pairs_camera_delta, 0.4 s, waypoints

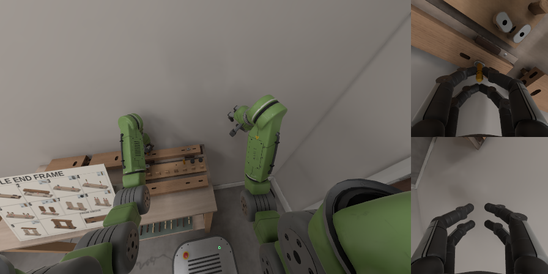R 145 -77 612, -6 -6 100, -72 -69 -9, 18, tips 18 -17 146, 18 17 146, -18 17 147, -18 -17 147. L -350 73 796, -13 52 85, -79 46 -40, 5, tips 18 10 146, 18 -11 146, -18 -5 145, -18 4 145. Base. Camera 1585, 0 -66 -75

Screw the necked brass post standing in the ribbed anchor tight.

R: position x=+0 y=+0 z=+0 grip=+1 thumb thumb_x=+0 thumb_y=+1 thumb_z=+1 index index_x=+0 index_y=+0 index_z=+1 middle middle_x=+0 middle_y=+0 middle_z=+0 ring ring_x=+0 ring_y=+0 ring_z=+0 | L: position x=+14 y=-2 z=+3 rotation rx=-0.3 ry=+35.3 rz=+41.0 grip=-5 thumb thumb_x=+0 thumb_y=-28 thumb_z=-17 index index_x=+0 index_y=+39 index_z=-27 middle middle_x=+0 middle_y=+35 middle_z=-26 ring ring_x=+0 ring_y=-35 ring_z=-26 | base forward=+0 left=+0 turn_left=+0.0
